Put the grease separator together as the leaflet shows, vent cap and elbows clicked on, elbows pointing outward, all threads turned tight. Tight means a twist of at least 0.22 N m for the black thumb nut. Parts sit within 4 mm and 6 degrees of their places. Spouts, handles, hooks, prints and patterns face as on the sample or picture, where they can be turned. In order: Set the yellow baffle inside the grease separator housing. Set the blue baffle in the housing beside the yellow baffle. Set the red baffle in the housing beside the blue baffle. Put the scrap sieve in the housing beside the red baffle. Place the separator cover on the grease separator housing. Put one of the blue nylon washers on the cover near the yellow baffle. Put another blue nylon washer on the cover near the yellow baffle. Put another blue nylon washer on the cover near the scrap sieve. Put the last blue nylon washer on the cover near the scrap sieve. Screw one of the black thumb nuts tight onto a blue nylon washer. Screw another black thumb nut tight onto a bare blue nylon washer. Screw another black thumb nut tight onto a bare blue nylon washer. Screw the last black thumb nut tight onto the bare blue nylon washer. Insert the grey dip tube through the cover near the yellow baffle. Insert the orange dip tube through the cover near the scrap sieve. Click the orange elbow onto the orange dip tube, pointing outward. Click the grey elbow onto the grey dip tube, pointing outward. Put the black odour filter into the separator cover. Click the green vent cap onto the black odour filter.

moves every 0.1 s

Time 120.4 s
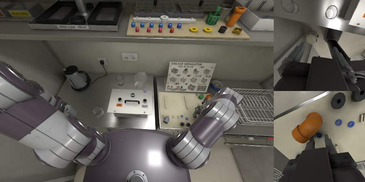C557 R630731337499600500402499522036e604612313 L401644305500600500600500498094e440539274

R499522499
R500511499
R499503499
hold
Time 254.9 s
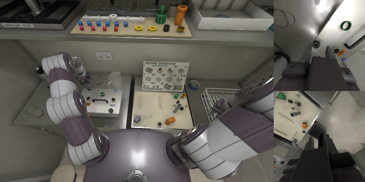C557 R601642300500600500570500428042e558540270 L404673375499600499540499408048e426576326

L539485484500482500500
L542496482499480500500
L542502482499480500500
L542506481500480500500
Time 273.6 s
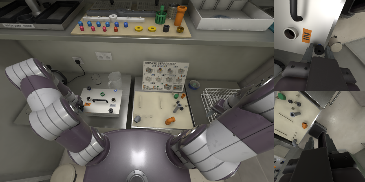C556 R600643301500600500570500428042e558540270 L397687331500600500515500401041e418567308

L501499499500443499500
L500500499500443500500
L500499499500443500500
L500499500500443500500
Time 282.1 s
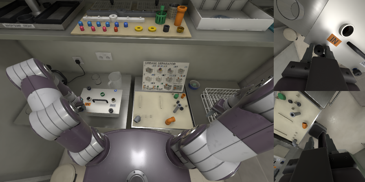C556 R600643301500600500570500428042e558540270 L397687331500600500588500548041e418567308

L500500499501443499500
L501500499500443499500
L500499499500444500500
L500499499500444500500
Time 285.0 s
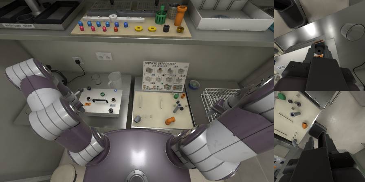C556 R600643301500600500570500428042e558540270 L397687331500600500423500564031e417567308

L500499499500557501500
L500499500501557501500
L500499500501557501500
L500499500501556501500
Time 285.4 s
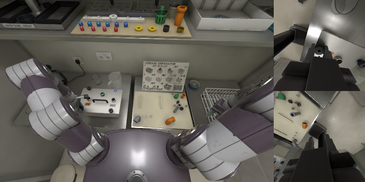C556 R600643301500600500570500428042e558540270 L397687331501600500484501599031e417567308

L500499500501556501500
L500499500501557501500
L500499500501557501500
L500499500501556501500
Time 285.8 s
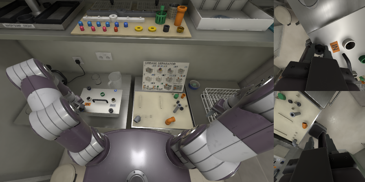C556 R600643301500600500570500428042e558540270 L397687331500600499569500572031e417567308

L500499501501556501500
L500499501501556501500
L500499501501556501500
L500499501501556500500
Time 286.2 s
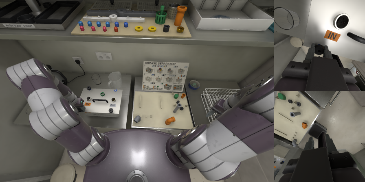C556 R600643301500600500570500428042e558540270 L397687331500600499600500499031e417567308

L500499501501557500500
L501499501501557500500
L501499500501557500500
L501499500501556500500
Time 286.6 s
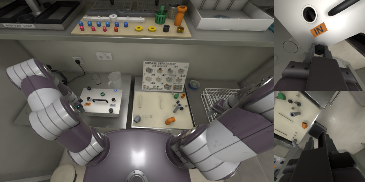C556 R601643301500600500570500428042e558540270 L397687331500600499567500426031e418567308

L501499500501556500500
L501499500501557500500
L501499500501557500500
L501499500501556500500
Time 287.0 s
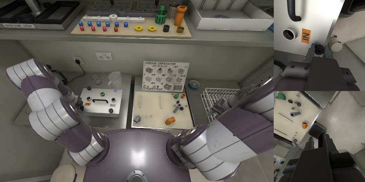C556 R600643301500600500570500428042e558540270 L397687331500600499492499400031e418567308

L501499500501556500500
L501499500501544500500
L501499500501523500500
hold
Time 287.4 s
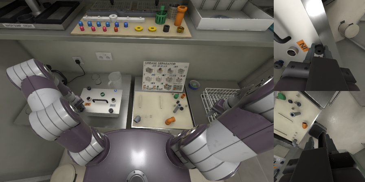C556 R601643301500600500570500428042e558540270 L397687331500600500438500422031e418568308

hold
hold
L501499499501500500510
hold
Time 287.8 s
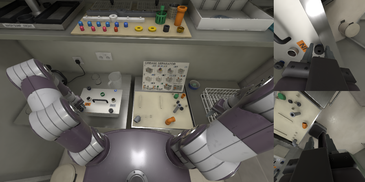C556 R600643301500600500570500428042e558540270 L397687331500600500436500423041e418567308

hold
hold
L500500500500488500500
L500500500500467500500
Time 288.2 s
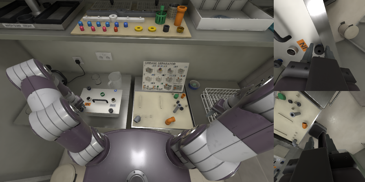C556 R600643301500600500570500428042e558540270 L397687331500600500446500416041e417567308

L501499500500452500500
L501499499500447500500
L501499499500446500500
L500499499501446499500
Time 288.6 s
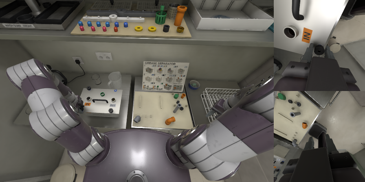C556 R600643301500600500570500428042e558540270 L397687331499600500510500400041e418567308

L500499500501446499500
L500500500500446500500
L500500500500446500500
L500499499500446499500
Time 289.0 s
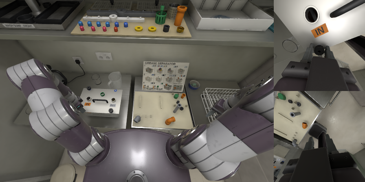C556 R600643301500600500570500428042e558540270 L397688331500600500583501444041e418567308

L500499499500446499500
L500499499500445500500
L500499500500446500500
L500499500500446499500
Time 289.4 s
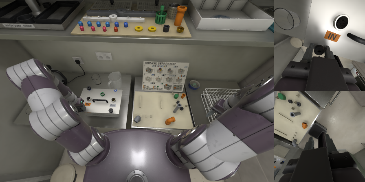C556 R600643301500600500570500428042e558540270 L397687331499600500600500510041e418567308

L500500499500446499500
L500500499500446500500
L501499499500458500500
L501499499501479500500
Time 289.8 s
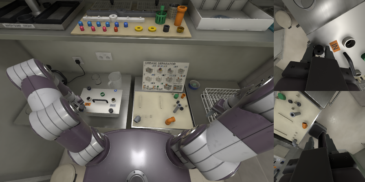C556 R600643301500600500570500428042e558540270 L397687331500600500565500576041e417568308

L500499499501494500500
hold
hold
L501499500500500500460
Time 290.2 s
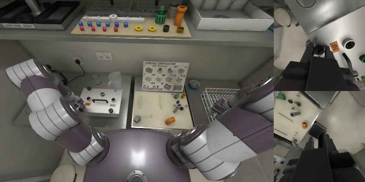C556 R600643301500600500570500428042e558540270 L397687331500600501564500577041e417567308

hold
hold
hold
L501499500500512500500
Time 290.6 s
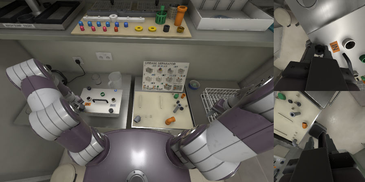C556 R601643301500600500570500428042e558540270 L397687331500600500564500576031e418567308

L501499500500532500500
L501499500500547501500
L501499500500552501500
L501499500500553501500
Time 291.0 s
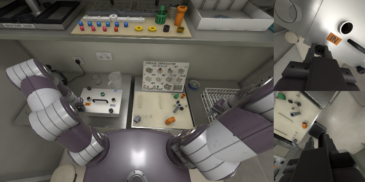C556 R601643301500600500570500428042e558540270 L397687331500600500595500530031e418567308

L501499500500552501500
L501499500500552501500
L501499500500552501500
L501500500500552501500
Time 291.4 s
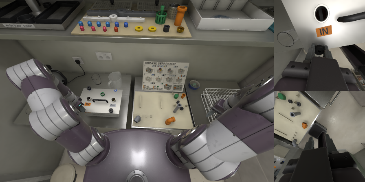C556 R601643301500600500570500428042e558540270 L397688331501600500586499448031e417568308

L501500500501553502500
L501500500501542502500
L500499500501522501500
hold
